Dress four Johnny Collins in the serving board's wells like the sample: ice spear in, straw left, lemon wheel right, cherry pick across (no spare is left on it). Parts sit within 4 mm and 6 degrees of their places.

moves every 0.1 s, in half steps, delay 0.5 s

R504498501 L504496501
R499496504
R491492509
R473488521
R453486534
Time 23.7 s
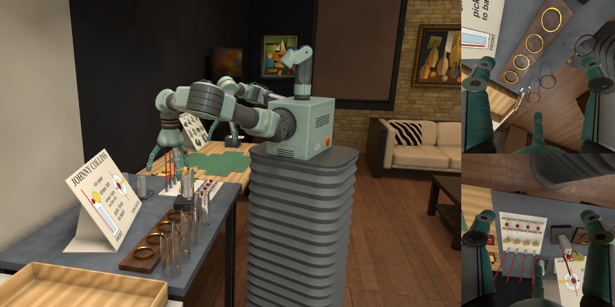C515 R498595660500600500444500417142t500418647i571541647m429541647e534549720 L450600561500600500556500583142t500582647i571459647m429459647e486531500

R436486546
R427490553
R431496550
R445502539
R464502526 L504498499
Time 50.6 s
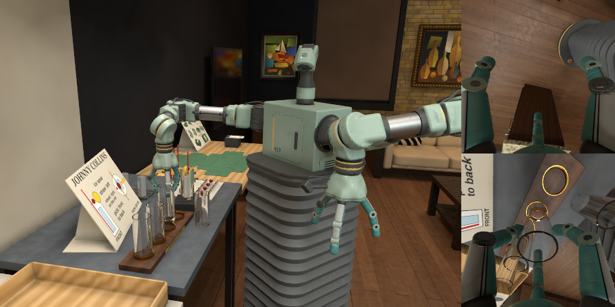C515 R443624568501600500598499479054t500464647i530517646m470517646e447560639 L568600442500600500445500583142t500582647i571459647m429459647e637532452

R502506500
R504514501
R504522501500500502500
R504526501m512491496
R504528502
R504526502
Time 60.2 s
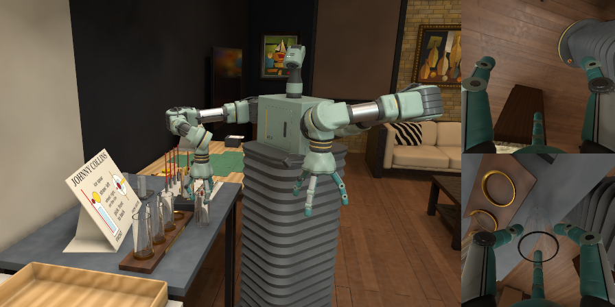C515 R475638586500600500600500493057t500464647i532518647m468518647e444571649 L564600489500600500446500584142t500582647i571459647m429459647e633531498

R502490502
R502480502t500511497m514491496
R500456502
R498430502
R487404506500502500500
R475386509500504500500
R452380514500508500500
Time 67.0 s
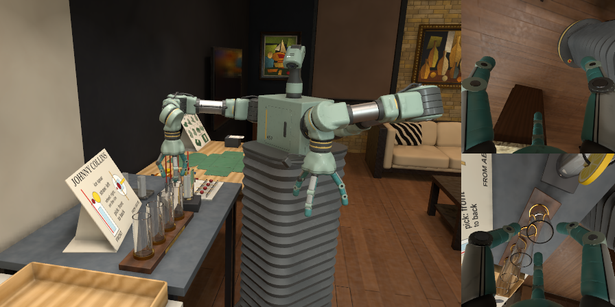C515 R445616597499600500597501476060t500463647i533519647m467519647e443555669 L564600489500600500446500584142t500582647i571459647m429459647e633531498

R417534612504520513500t500502499i496498499m504498499 L502498502
R417550614504518513500t500499501i501500501m498501501
R417556614506518513500
R417558614506520513500
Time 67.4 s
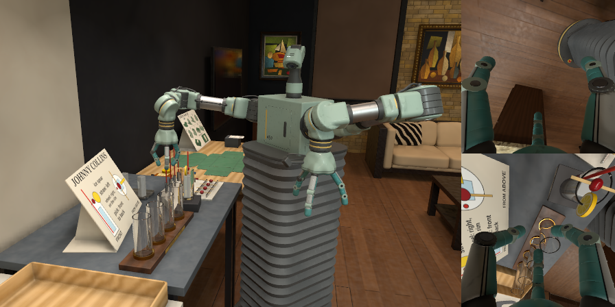C515 R434609611494600501595506468048t500468646i528516646m473515646e445550683 L564600489500600500446500584142t500582647i571459647m429459647e633531498

R417558614507520511500
R417560612507520511500
R417560612507520511500
R422558609507518511500e512524530
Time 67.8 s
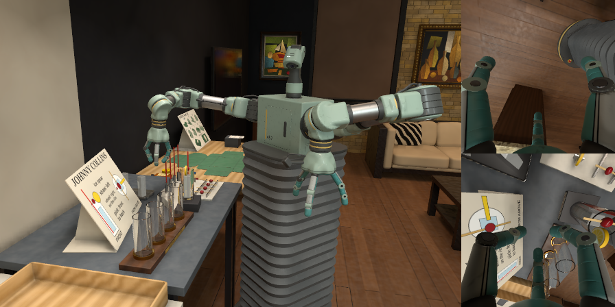C515 R421613628489599504590512459044t500469646i526515646m475515646e447553695 L563600489500600500446500584142t500582647i571459647m429459647e633531498

R426552604507518511500
R441542585505514509500
R456530563505510507500
R473516539
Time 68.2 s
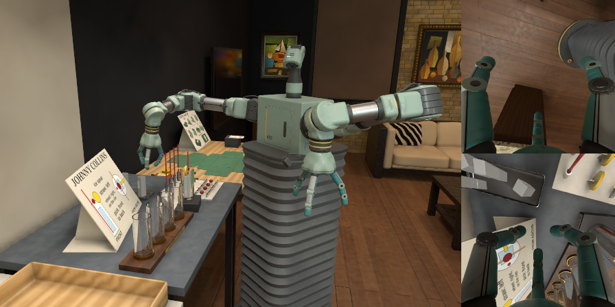C515 R409623644484598509585518451047t500469647i527515647m473516647e450558703 L563600490500600500446500584142t500582647i571459647m429459647e633531498

hold
hold
R502498502500500502500
R502498502
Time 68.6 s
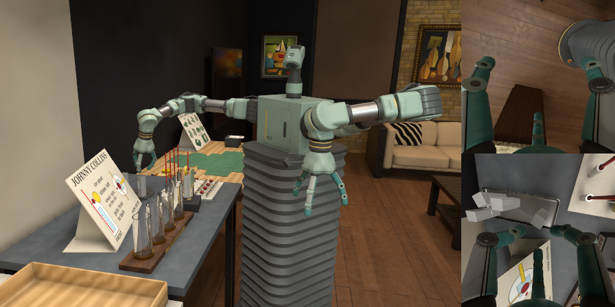C515 R398631659481597514579524444047t500469647i527515647m473516647e452561706 L563600490500600500446500584142t500582647i571459647m429459647e633531498

hold
hold
hold
hold
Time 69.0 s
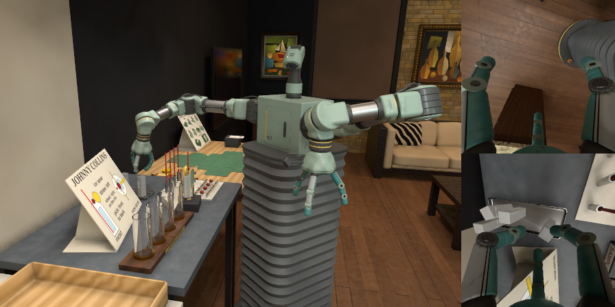C515 R395632663480597515578525443047t500469647i527515647m473516647e452561707 L563600490500600500446500584142t500582647i571459647m429459647e633531498

hold
hold
R504496499
hold
hold
